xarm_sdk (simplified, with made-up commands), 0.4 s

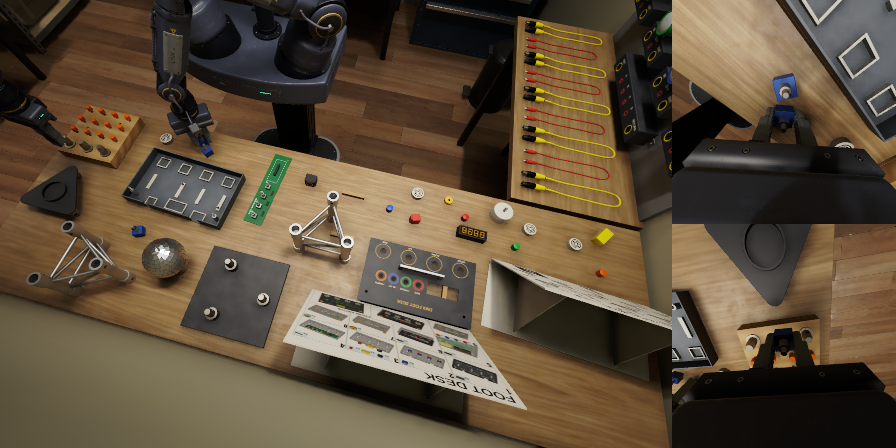R 479 -450 122, 0 0 -100, -6 -100 0, 25. L 309 -129 20, 0 0 -100, 62 -78 0, 28. Base. Camera 839 422 858, -39 -7 -92, -25 97 3
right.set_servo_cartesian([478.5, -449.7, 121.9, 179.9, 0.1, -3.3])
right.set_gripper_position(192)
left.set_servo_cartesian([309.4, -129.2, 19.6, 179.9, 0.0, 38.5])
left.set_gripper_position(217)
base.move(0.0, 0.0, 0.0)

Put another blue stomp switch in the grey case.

right.set_servo_cartesian([475.5, -438.7, 121.1, 179.9, 0.1, -3.3])
right.set_gripper_position(0)
left.set_servo_cartesian([309.4, -129.1, 31.1, 179.9, 0.0, 38.5])
left.set_gripper_position(0)
